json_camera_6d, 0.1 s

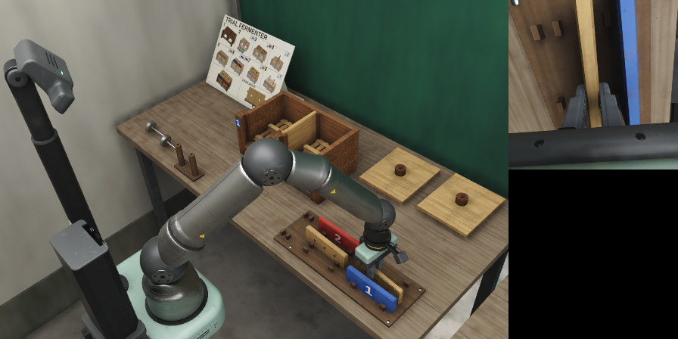R 324 277 1440, 9 75 66, -80 45 -40, 14. Base. Camera 1234, -9 -74 -66
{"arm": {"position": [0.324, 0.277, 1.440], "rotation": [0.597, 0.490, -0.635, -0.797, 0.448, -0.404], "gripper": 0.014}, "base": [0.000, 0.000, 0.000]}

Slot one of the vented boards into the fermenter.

{"arm": {"position": [0.322, 0.257, 1.423], "rotation": [0.597, 0.490, -0.635, -0.797, 0.449, -0.403], "gripper": 0.000}, "base": [0.000, 0.000, 0.000]}
